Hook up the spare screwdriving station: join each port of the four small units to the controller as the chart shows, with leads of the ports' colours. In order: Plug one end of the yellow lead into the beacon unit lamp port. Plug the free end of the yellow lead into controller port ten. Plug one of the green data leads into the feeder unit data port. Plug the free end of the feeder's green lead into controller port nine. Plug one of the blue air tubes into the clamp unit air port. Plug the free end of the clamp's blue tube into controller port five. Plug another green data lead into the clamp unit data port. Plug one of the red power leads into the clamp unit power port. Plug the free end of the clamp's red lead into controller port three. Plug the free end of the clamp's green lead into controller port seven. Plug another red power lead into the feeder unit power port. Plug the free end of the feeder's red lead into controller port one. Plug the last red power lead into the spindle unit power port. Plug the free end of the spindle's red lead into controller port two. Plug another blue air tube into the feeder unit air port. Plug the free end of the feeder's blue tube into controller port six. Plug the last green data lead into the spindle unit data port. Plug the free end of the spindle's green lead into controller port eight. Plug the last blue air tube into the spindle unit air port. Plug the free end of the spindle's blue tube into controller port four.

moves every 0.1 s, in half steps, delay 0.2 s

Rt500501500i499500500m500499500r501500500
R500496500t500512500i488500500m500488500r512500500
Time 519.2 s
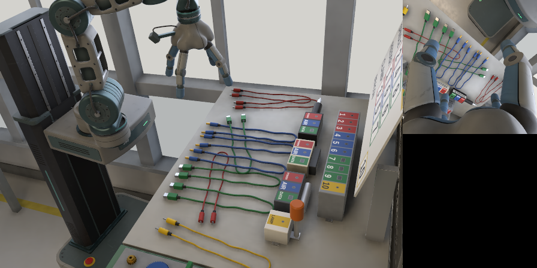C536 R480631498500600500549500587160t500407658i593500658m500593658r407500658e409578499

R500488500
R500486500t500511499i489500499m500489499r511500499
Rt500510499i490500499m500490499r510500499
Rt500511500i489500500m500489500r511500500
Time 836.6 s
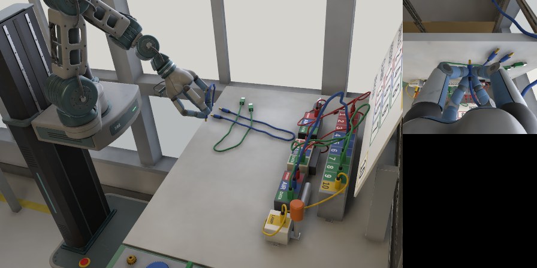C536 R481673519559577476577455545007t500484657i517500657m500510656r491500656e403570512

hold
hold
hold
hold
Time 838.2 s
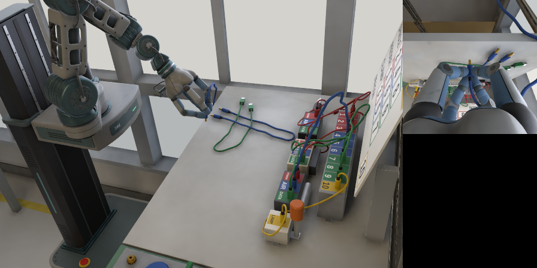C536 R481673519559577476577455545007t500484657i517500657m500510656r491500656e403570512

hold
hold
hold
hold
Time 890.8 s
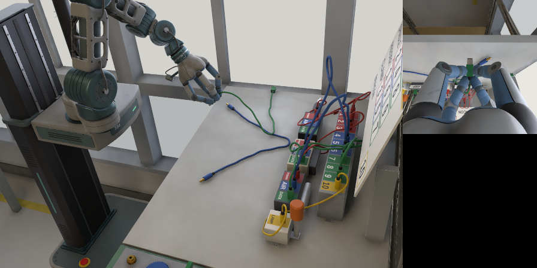C536 R489673539554581477580459543013t500481657i519500657m500512656r487500656e416571522

R443514442e453494460
R440518439500500504500e443498462
R439518438502500505500e437500466
R439516438502500505500e432498470
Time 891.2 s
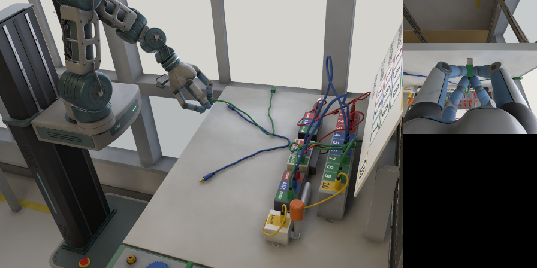C536 R479676529553582478581459543013t500481657i519500657m500512656r487500656e409570515

R440518441502500505500e434500480
R445530457e453504496
R457542473501500503500e481510513
R471550491501500503500e509514524
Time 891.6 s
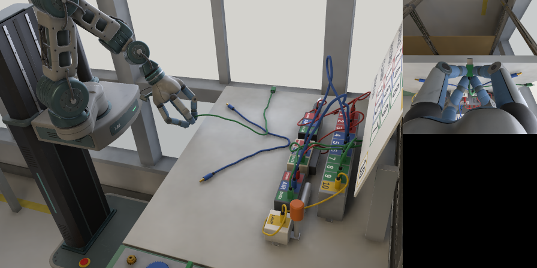C536 R466680516550584479582462543012t500481657i519500657m500512656r487500656e395570509

R482550500503500504500e526518525
R490546502502500505500e529518523
R497536501502500505500
R500520500
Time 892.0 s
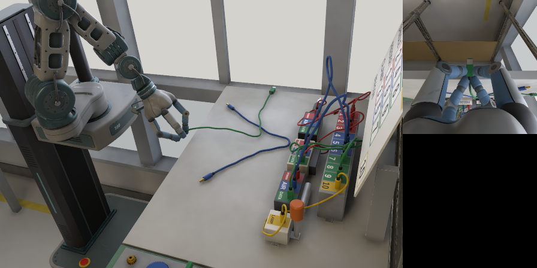C536 R459690513549585480583463542012t500481657i519500657m500512656r487500656e395573513

hold
hold
hold
R500502500502500505500t500525485i464500475m500467475r534500474
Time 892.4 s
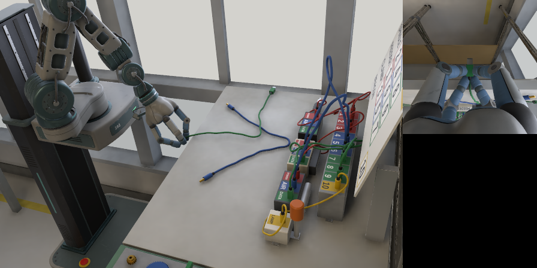C536 R459695513547586481583464542012t500481657i519500657m500512656r487500656e399575516

R503506499504500511500t500515492i477500487m500482487r519500487
R504508500507500514500t500503499i495500498m500500499r500500499
R503508499506500516500t500499500i501500500m500508501r493500501
R503508499506500516500t500499500i501500500m500508501r492500501
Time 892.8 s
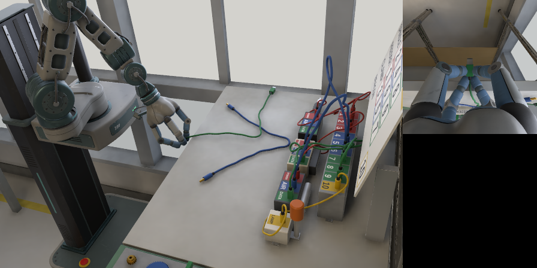C536 R459696513542589482585468541014t500481657i519500657m500513656r487500656e400574514

R503508499507500514500m500508501r492500501
R503506499506500512500t500501500m500503501r497500501
R503504499504500511500t500502500
R503502499504500506500t500501500i497500499m500499500r502500500
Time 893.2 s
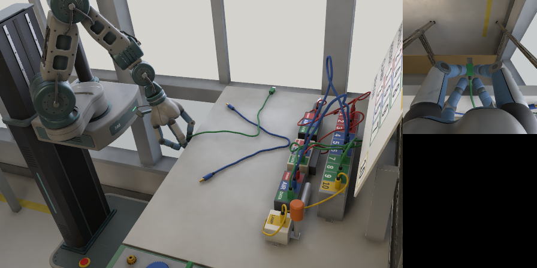C536 R459697513532594486588475540024t500478657i522500658m500521657r479500657e403574511

Rt500501499r502500499
Rm500499499
hold
hold
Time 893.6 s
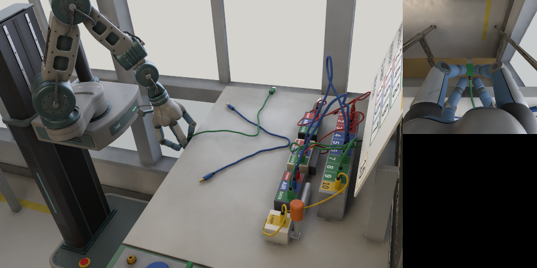C536 R460698513529595489589478540024t500478658i522500658m500521657r480500657e405575510

R497502501t500507497i488500495m500490496r509500496
Rt500516491i475500486m500477487r522500487
R497502501t500525486i463500475m500466477r534500477
Rt500526484i461500472m500470477r530500477
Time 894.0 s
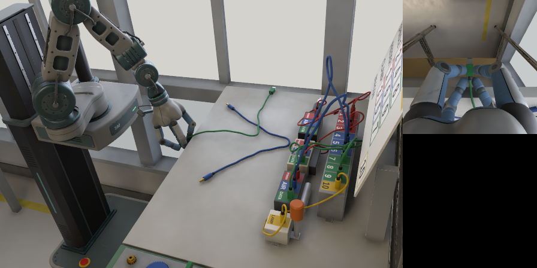C536 R459698513529595488589478540018t500479657i520500657m500516655r485500655e405575510

R498498499m500474480r526500480
R500492500m500477482r523500482
R500482500498500499500
R500468500497500496500
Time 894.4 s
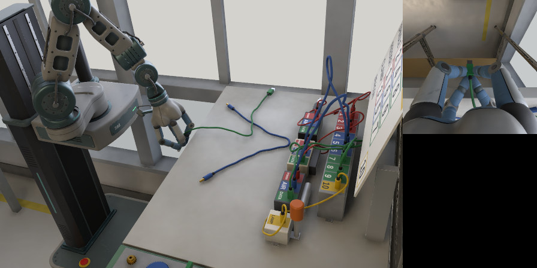C536 R459698513529595488589478540006t500482655i519500657m500507651r493500651e405575510

R502448501498500495500
R505432498497500492500
R517430492494500488500
R532436489493500486500
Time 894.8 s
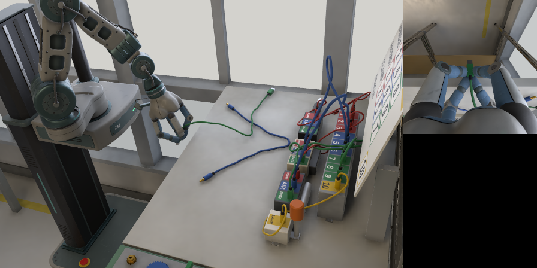C536 R459689513532594487588476540007t500482655i518500656m500509652r492500651e399572508

R551450482493500481500
R561464474492502479500
R558474474491502481500
R546480482492500485500
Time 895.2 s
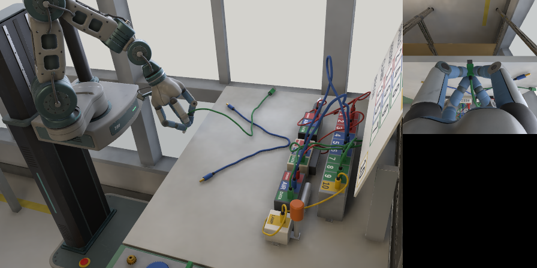C536 R467677510542589483585467541007t500483655i518500656m500509652r492500651e391569505

R524490491495500491500
hold
R500500500
hold
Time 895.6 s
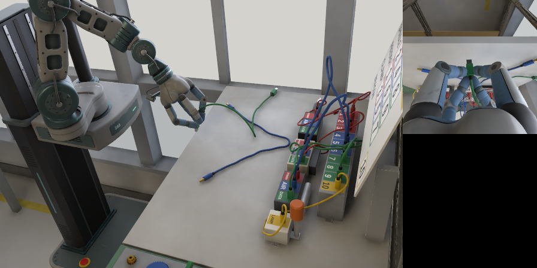C536 R476673506550584479582462542007t500482655i519500657m500509652r492500651e394569505

R502498496
R504486482
R509474467
R518464447501500498500
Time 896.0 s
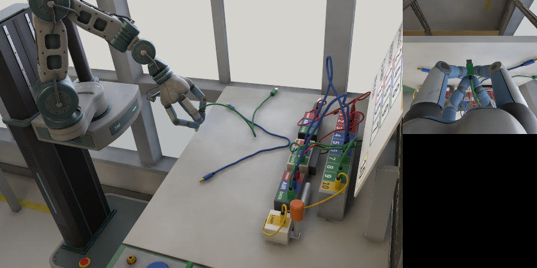C536 R476673506550584479582462542007t500482655i519500657m500509652r492500651e394569505

R528458431502498496500t500523487i461500471m500475480r525500480
R536460424503498495500
R543464423503500493500
R550474426503500493500
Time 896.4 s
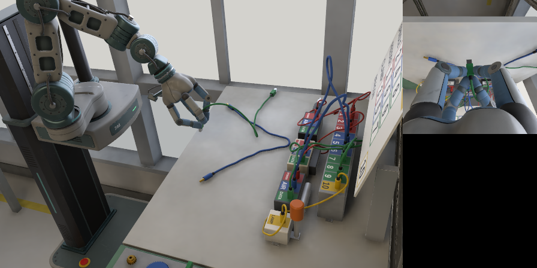C536 R480665493552583480581460543008t500482655i519500657m500509652r492500651e390569501

R557482430504498491500
R568488444504498491500
R579488464504498491500
R587492499503498493500e560522491
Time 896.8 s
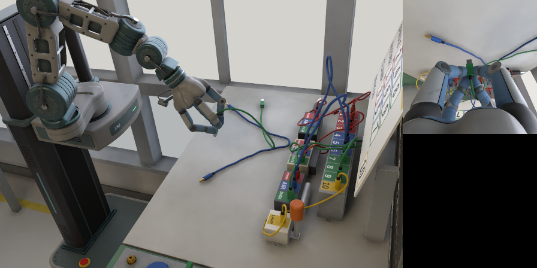C536 R492660478556581483579455542008t500482655i519500657m500509652r492500651e393569498

R587494528503500495500
R578494550
R574496564
R571498565
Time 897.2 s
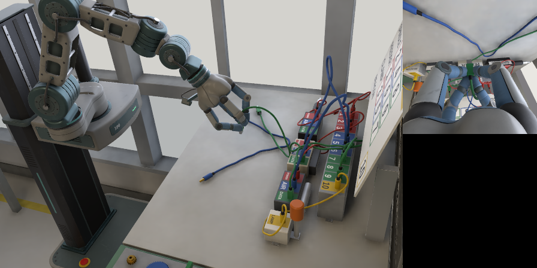C536 R510658479559579486576451541008t500482655i519500657m500509652r492500651e406573495

R573498561
R577500552
R581504540
R583508517
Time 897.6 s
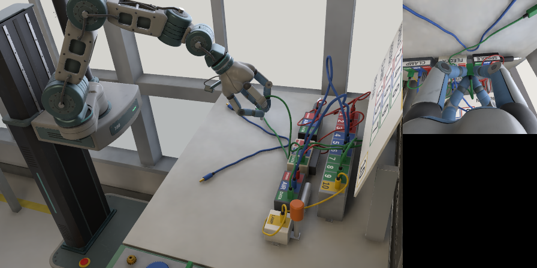C536 R526658492559579486576450541008t500482655i519500657m500509652r492500651e420576500

R583510497
R579512482
R572514474
R556520475
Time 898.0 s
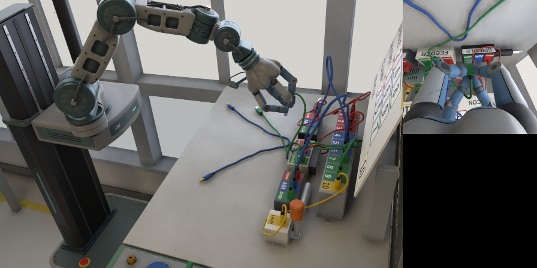C536 R544659494559579485577451541008t500482655i519500657m500509652r492500651e436582503

R540526481
R528528487e525530494
R519526491
R510518494
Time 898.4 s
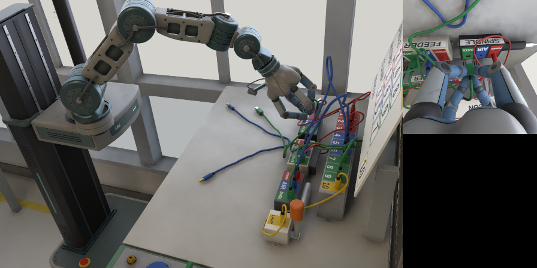C536 R555664490559579485576451541008t500482655i519500657m500509652r492500651e447589502

hold
hold
hold
hold
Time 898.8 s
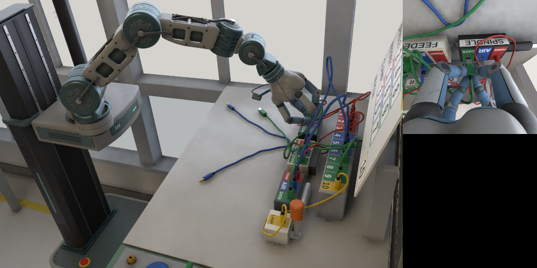C536 R557667489560579485576450541008t500482655i519500657m500509652r492500651e450592502

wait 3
R503506499498500499500
R508512497497500496500
R507516499
R503512499
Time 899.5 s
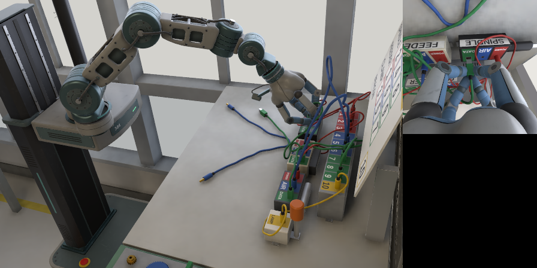C536 R557668489560579485576450542008t500482655i519500657m500509652r492500651e450592502

R503506499
R504504500
R505502498
R504502497
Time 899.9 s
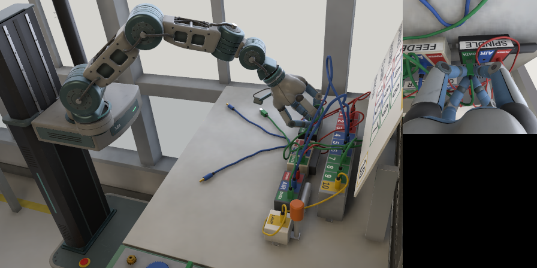C536 R558670488561578484575450542008t500482655i519500657m500509652r492500651e451594502

R500506500
R497510501
hold
hold
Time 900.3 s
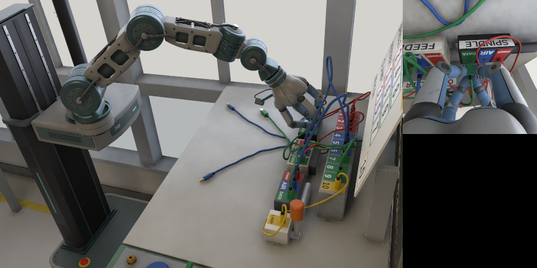C536 R559671488561578484575449542008t500482655i519500657m500509652r492500651e452594502

R500506500
hold
hold
R500510500
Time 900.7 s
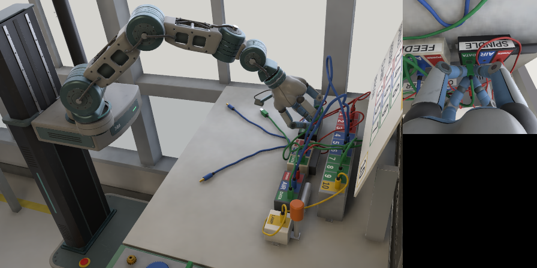C536 R559671488561578484575449542007t500483655i520500657m500509652r492500651e452594502

R501518498499500497500
R503524499498500495500
R503528499498500495500
R503528499
